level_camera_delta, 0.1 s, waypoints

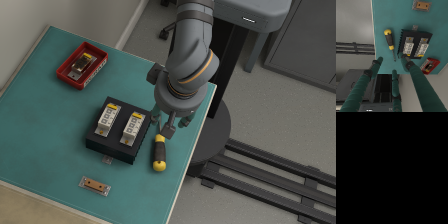R 126 894 581, 0 97 26, -88 12 -46, 57. Base. Camera 1915, 11 83 55, 99 -14 0

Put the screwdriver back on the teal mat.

R502491505491501500500 B500501500
